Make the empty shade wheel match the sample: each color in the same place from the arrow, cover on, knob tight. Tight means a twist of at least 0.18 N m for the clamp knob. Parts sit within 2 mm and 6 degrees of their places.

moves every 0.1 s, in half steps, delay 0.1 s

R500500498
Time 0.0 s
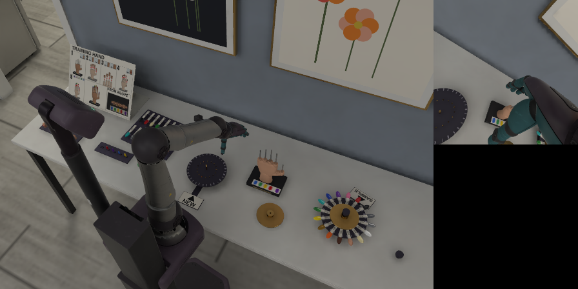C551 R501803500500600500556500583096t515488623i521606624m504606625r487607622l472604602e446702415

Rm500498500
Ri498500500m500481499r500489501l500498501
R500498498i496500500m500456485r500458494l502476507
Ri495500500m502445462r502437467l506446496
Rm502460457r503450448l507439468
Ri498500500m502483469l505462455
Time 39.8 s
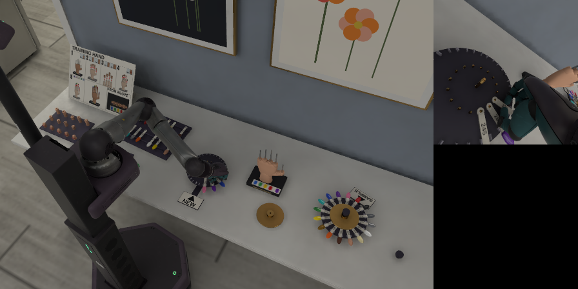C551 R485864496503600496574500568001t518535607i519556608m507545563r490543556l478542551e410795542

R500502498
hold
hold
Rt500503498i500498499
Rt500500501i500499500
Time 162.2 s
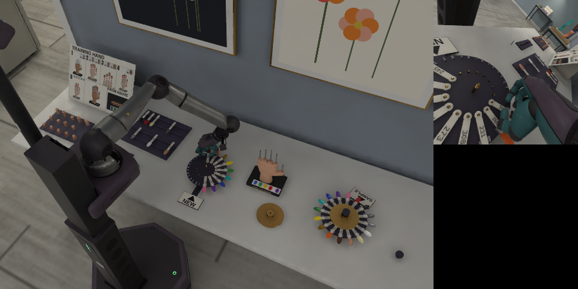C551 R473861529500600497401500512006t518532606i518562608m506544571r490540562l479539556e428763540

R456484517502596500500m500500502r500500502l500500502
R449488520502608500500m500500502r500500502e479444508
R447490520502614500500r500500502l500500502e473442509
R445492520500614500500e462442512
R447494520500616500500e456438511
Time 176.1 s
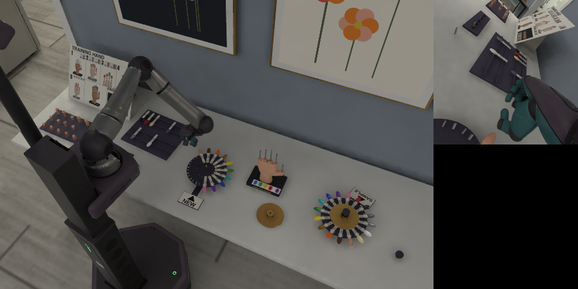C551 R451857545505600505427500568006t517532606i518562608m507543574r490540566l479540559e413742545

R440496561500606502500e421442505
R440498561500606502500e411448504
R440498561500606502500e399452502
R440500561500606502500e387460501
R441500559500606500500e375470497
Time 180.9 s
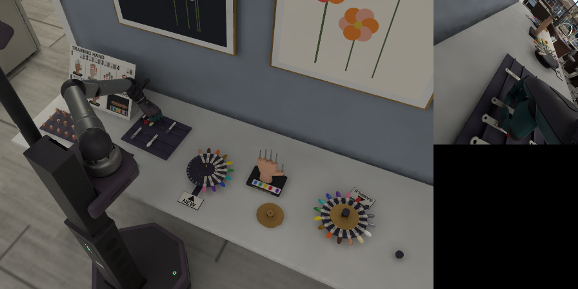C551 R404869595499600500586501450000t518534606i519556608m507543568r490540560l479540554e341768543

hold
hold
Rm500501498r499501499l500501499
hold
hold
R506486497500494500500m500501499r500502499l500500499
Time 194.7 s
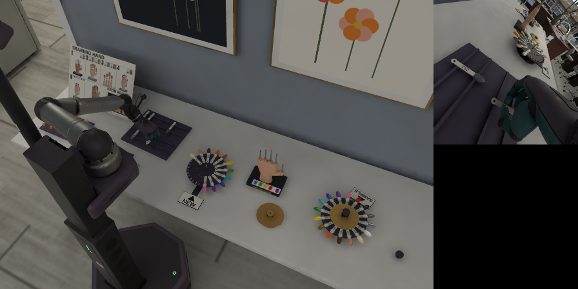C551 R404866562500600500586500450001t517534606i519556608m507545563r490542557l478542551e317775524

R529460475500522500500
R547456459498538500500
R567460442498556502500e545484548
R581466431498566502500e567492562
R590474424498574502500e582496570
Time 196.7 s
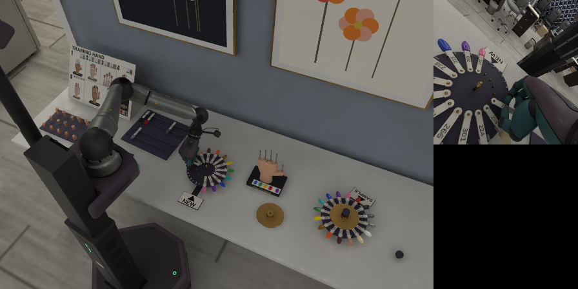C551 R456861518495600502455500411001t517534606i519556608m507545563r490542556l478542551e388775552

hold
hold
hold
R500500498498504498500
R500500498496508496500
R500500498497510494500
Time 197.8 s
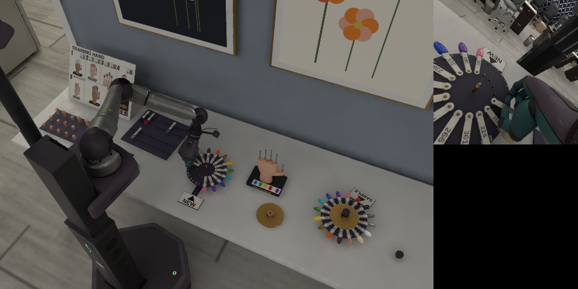C551 R456862518499600500451500413001t517534606i519556608m507545563r490542556l478542551e387776552

R500512498498500496500
R498510498499500494500
R498508498498500496500
hold
hold
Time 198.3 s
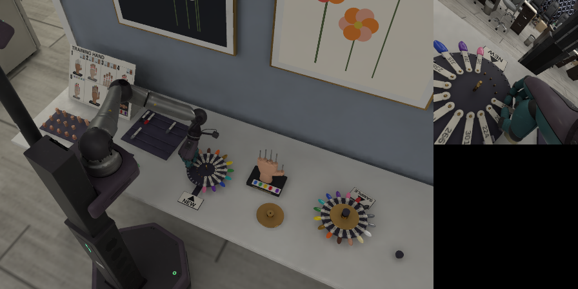C551 R456864518502600499451500413001t517534606i519556608m507545563r490542556l478542551e386778552

hold
Rt500502499i500497499
R500498498t500499500i500499500
Rt500498500i500502500
Rt500496501i500505500
Rt500497500i499506500m500500501
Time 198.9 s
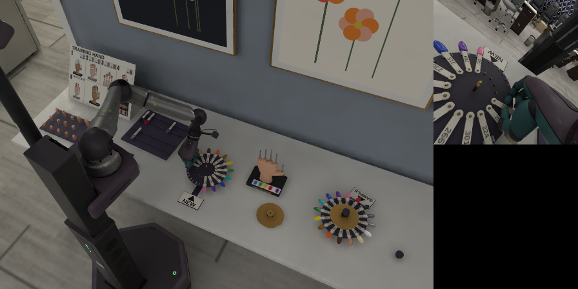C551 R456865518502600499451500413002t517533606i519556608m507545563r490542556l478542551e386778552

Rt500499500m500499505r500498503l500500503
Rt500501500m500499506r500497503
Rt500501500m500499505r500498503
R500492498i500501500r500500502l500500502
R498476500500498500500
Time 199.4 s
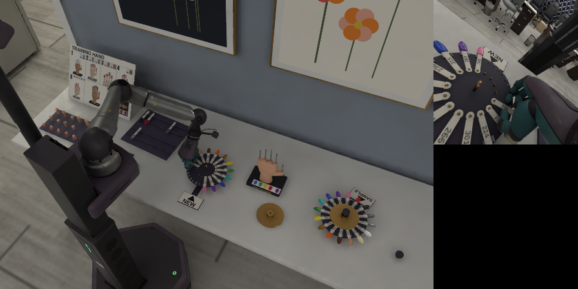C551 R456864518502600499451500413006t517531607i518561608m507544569r490540559l478542554e386778552

R482464512500488500500m500500501r500501503
R456462531500474500500m500500503r500501503l501498503e419478503
R427468554500456500500t500501500m500500504r500501503l501498503e380478496
R403476571500442500500r500500502e349484482
R392482580500434502500r500500502l501499502e337484469
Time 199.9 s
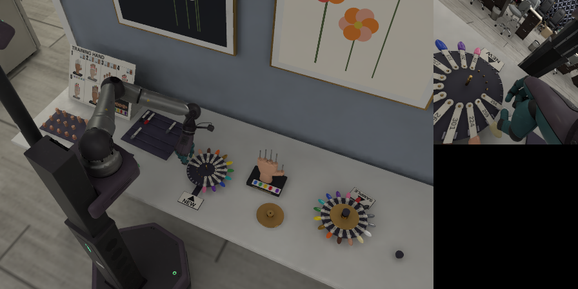C551 R450859522502600499462500408006t517532607i518562608m507543572r490541563l478540557e375774552

R385488583500430502500l500500501e342482457
R385492583500430502500m500500501r500500502l500500501e347482446
R385494585502430502500l500500501e358484437
R385498585500430502500e375492433
R385502585500430502500e386492428
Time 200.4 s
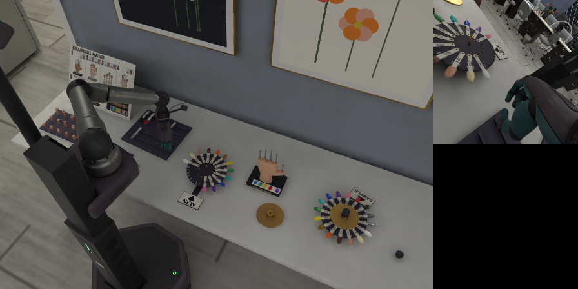C551 R427856540502600500510500400006t517532607i518562608m507543574r490541566l478539559e343770544

R383506585500430502500e400496428
R383506585500430502500e410496427
R383510585500430502500e424502431
R385514585500430502500e435510434
R390522582502432502500
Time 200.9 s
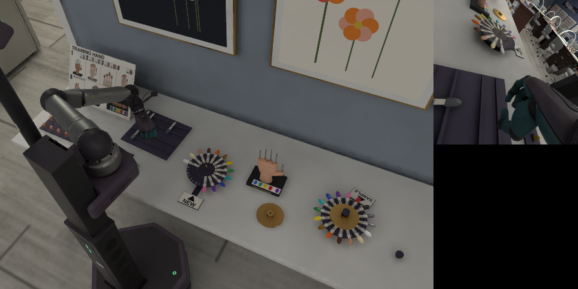C551 R403857559500600500557500418006t517532607i518562608m507543574r490541566l478539560e322769529

R401528575502438500500
R420536559502452500500
R447542538500468500500
R474538519
R489524505
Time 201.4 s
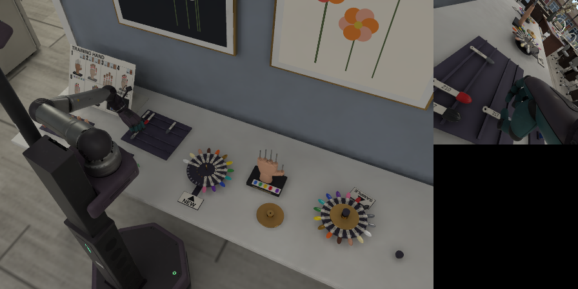C551 R384864574500600500585500447006t517532607i518562608m507543574r490541566l478539560e314773520

hold
R500500498502498500500
hold
R500498498
hold
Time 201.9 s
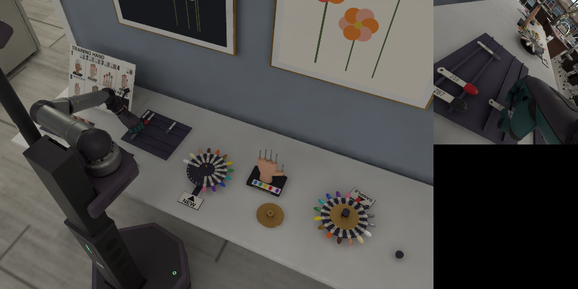C551 R382867575500600500587500450006t517532607i518562608m507543574r490541566l478539560e314775520

R500500498
R500506496
R500512496500502502500
R500518496e504520500
R502518498e504518500
R502516498
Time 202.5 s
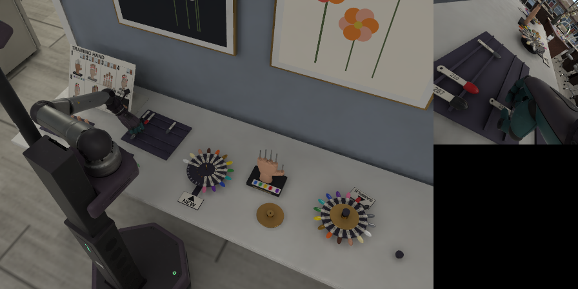C551 R382868574499600500587501450006t517532607i518562608m507543574r490541566l478539560e314776520

R500512498
R500508498
hold
hold
hold
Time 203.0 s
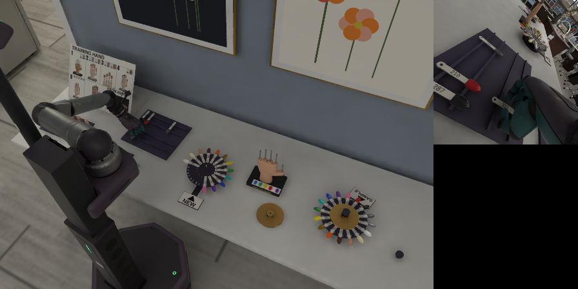C551 R382871574499600500586501450006t517532607i518562608m507543574r490541566l478539560e315778520

Rt500504500i500494500
hold
Rt500504500i501494500
Rt500500499
Ri501497498r500500499l501500499
Rt501501498i501496497m500500497r500500497l501500497
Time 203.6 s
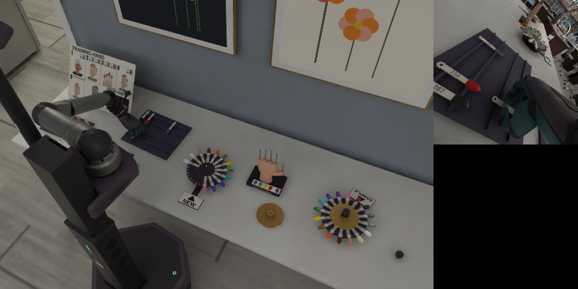C551 R382871574499600500586501450000t517535607i518557609m507543574r490541566l478539560e315778520

Rt501502498
Rt501505498i501496498m500500497r500500497l500500497
R500496498i500495498m500500497r500500497l500500498
R500490498m500500497l501500498
R502482498m500500497r500500497l501501498
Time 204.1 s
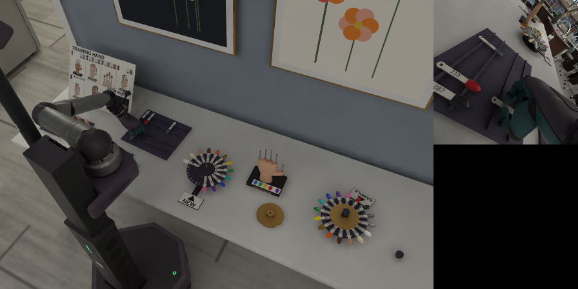C551 R382871574499600500586501450000t518534606i519556608m507543570r490541562l479539556e315778520

R502474498m500500497l501501498
R502470498
R500476498m500500497r500501497l500500498
hold
hold
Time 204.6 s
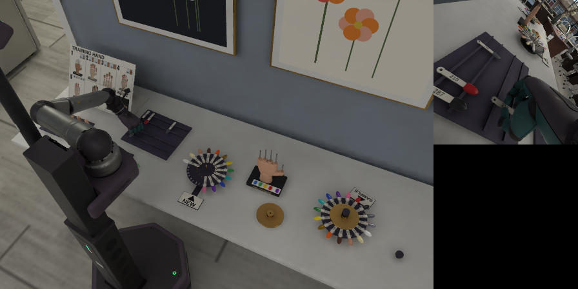C551 R382867575499600500586501450001t518534606i519556608m507544566r490541559l479540553e314775520

Rm500501498r500501498l500501499
hold
hold
R505486495500502500500
R514472488500506500500
R534460470500514500500
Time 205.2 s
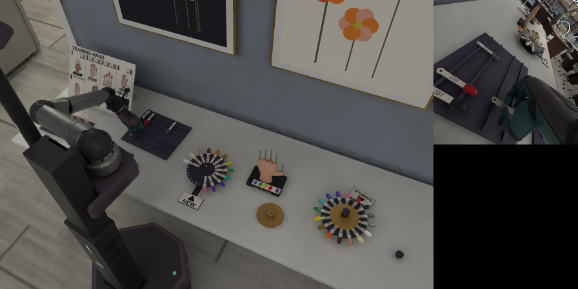C551 R382866574499600500586501450001t518534606i519556608m507545563r490542556l478541551e314774520

R556456450498524500500e505476511
R581460427498536500500e516480522
R599466413498544502500e528482536
R608472404498548502500e537480545
R612480401498550502500e546488552
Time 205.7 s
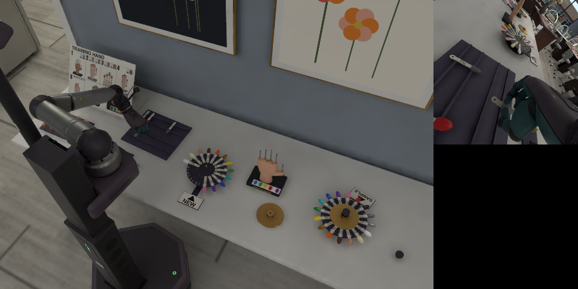C551 R394858564499600499576500435001t518534606i519556608m507545563r490542556l478541551e316769523

R613484399498550500500e559492559
R615488399498550500500e573500565
R615492399500550502500t500506497m500501500r499501500e585504568
R615494399500550502500e598508570
R613498399500550502500e607514567
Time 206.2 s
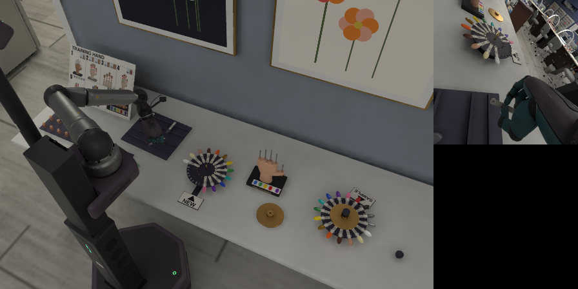C551 R418855544498600499548500412000t518535607i519555607m507545563r490542556l478541551e329768535

R613500399498550502500e621518565
R613506399498550502500e636524560
R613510399498550502500e647524554
R604516406500546500500e644524541
R590520418500540500500e632524528
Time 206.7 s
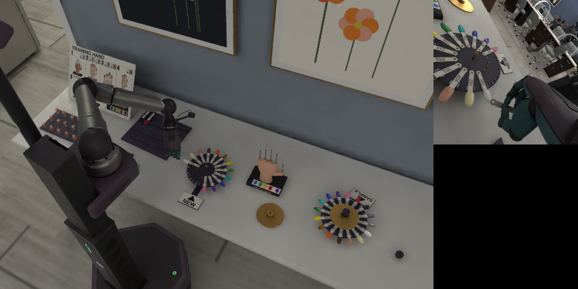C551 R441856523495600499513500401000t517535607i519555607m507545563r490543556l478541551e355771549

R564528439500528500500e599528514
R538532464500518500500e562524505
R516526482e530522500
hold
hold
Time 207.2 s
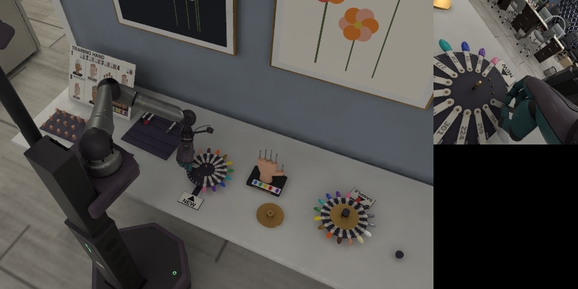C551 R454861511495600500493500400000t517535607i519555607m507545563r490543556l478541551e375776552

hold
hold
R500500498500514496500
R500500500501526494500t501506496i500497499
R500500500501528494500
R500502500500520496500
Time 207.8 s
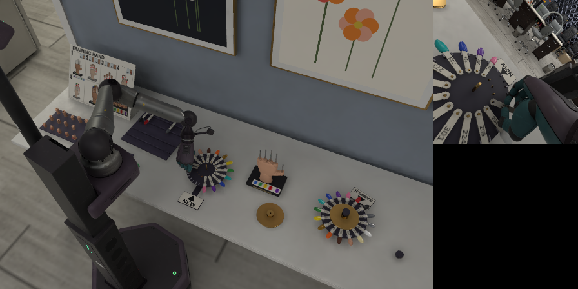C551 R454862511497600500487500401000t517535607i519555607m507545563r490543556l478541551e376777552

R498504498
R498506498
R500508496500502498500
R500510498
R500512498498500496500t500503499i501496498
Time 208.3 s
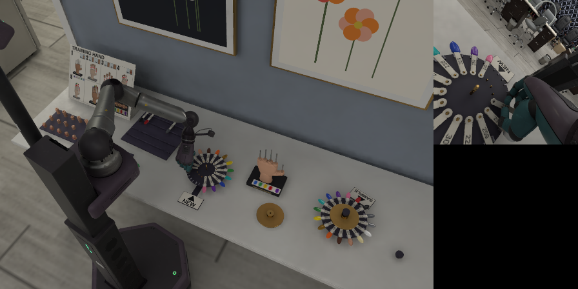C551 R454863511499600501478500402000t518537605i519553607m507545563r490543556l478541551e378777552

R500512498499500494500t500501501
hold
Ri501496498
Rm500499501r500500501
Ri500496498m500499502l500500501
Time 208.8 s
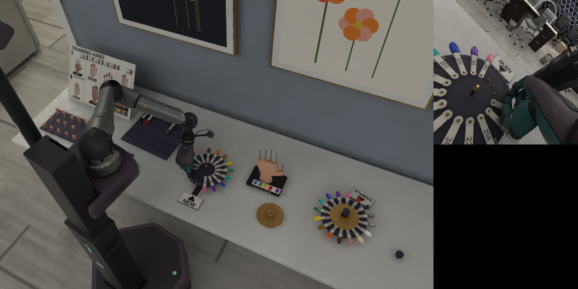C551 R454864511502600500477500403000t518540603i519554608m507545563r490543556l478541551e376778552

hold
hold
Ri501497498m500500501r500499501l501499501
Rt500496502i500502499m499499505r500498504l501499503
Rt500493503i499507500r500499504l500499504
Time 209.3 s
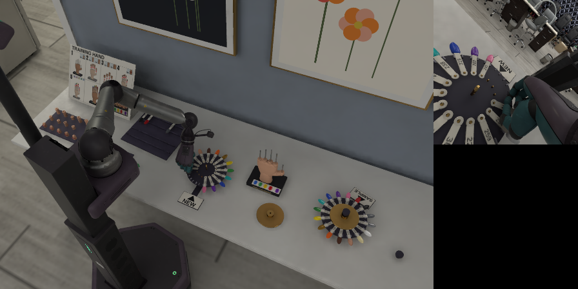C551 R454864511502600500478500403000t518540603i519554608m507544565r490542558l478541552e376778552

Rt500492503i499508500m500501505r500498504
Rt500492503i499507500m500501504r500498504
R498500498i499506501m500500502l500500502
R498492498t500497501m500500502r500500502
R498478500500498500500t500501500m500500502r500501501
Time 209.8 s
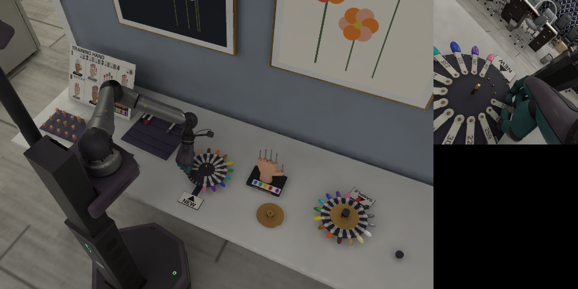C551 R454864511502600500478500403006t517531607i518561607m506544572r490539564l478540557e376778552

R492466517500490500500r500501501l501500501e470484500
R483460544500476500500i500499500r500501501e442480497
R469466577500460500500i500498500e419482490
R457474604500446502500l500499501e403480484
R452482619500438502500e398484478
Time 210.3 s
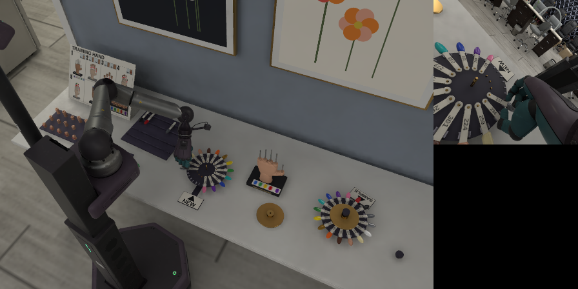C551 R452859517502600500489500401007t517532607i518563608m506544574r490540566l479540558e369775551

R449490625500434502500e401494472
R449494627502434500500
R448498629502432502500
R448502629500432502500
R448506629500432502500e445506473
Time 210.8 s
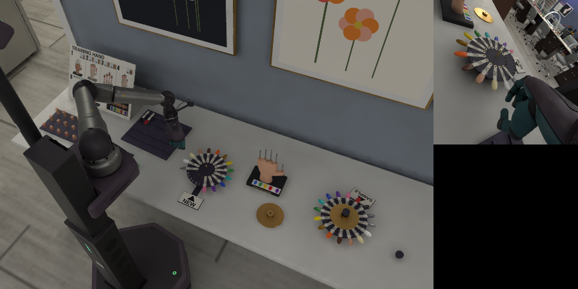C551 R441856543501600500534500406006t517532607i518563608m506544574r490540566l478539559e349773546

R448510629500434500500e453516474
R449514627502434500500e460514477
R451522621502436500500e470518480
R455530609500442500500e482522486
R464538584500454500500e493528491
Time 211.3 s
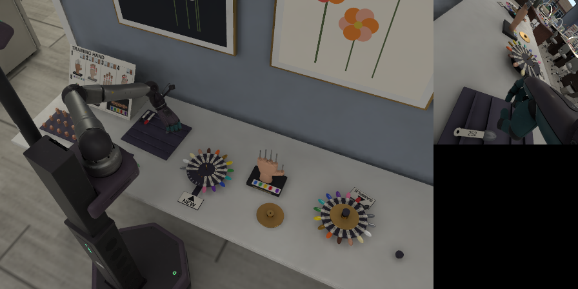C551 R431859571500600500574500433006t517532607i518563608m506544574r490540566l478539559e340775542

R478542554500470500500e501528494
R489538525e504524496
Re504516498
hold
hold
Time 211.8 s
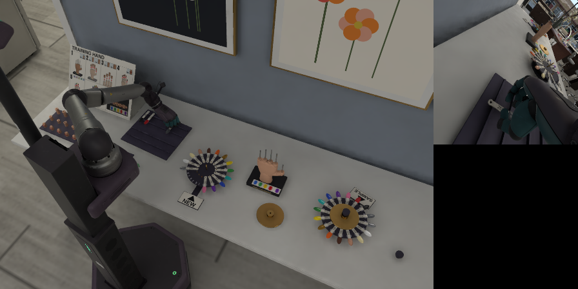C551 R426867583500600499587500450006t517532607i518563608m506544574r490540566l478539559e339780540

hold
R500506498502500502500
R500512496
R500518496
R500518496
R500516498
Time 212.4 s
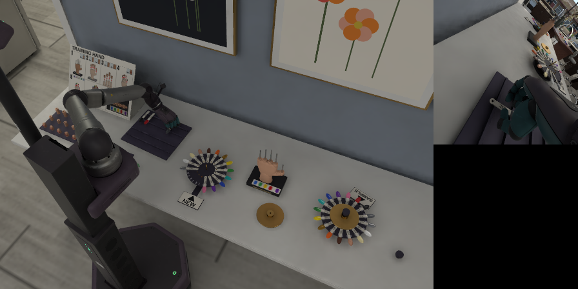C551 R426868583499600500587501450006t517532607i518563608m506544574r490540566l478539559e340781540

R500512498
hold
hold
hold
hold
Rt500504500i501495500
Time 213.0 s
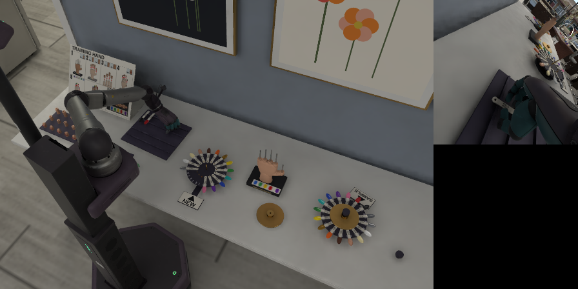C551 R426871583499600500587501450006t517532607i518563608m506544574r490540566l478539559e341782540

hold
Ri501495500
Ri500495500
Rt500498499i500499499
Rt500500498i500497498m500499499r500500499l501500499
Rt501502497i501497497m500500497r500500497l501501497
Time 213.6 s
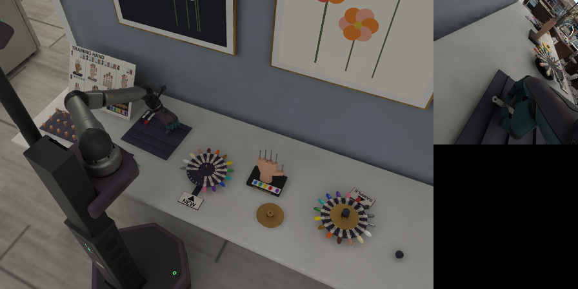C551 R426871583499600500587501450001t517535607i518557609m506544574r490540566l478539559e341782540

Rt501503498i501496498
R500494498t501504498i501495498m500500497r500500497l501500497
R500486498m500500497r500500497l500500498
R500478498t500504498m500500497l500500498
R500470496m500500497r500500497l500501498
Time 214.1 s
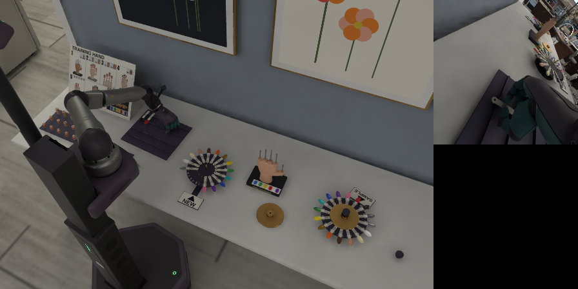C551 R426870583499600500587501450001t518534606i519556608m506544570r490540562l479540555e340782540

R500472496
R500480496m500500497r500501497l500501498
hold
Rm500500497r500501498l500501498
hold
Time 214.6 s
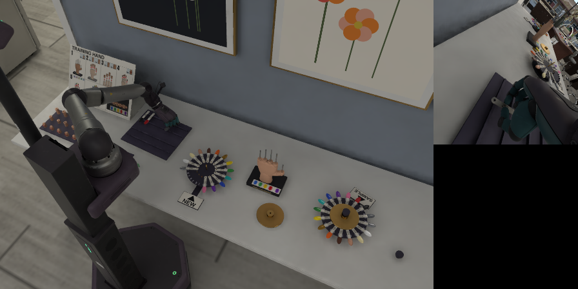C551 R426866583499600500587501450001t518534606i519556608m506544565r490541558l478541552e339779541

hold
R505484491500502500500m500501499r500501499
R509468479500506500500e490486497
R520454446500514500500e486476496
R532452413500522500500r499501499e488470499
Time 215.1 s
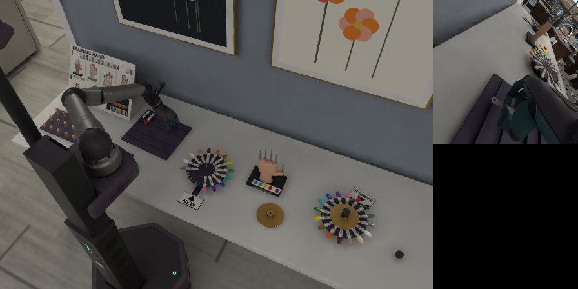C551 R426864581499600500586501449001t518534606i519556608m506545563r490542556l478542551e339777541

R547456377498532500500e498470504
R555464356498538502500e507470509
R561474342498542502500e520480515
R561482338498544502500e532484520
R562490336496544502500e545490526
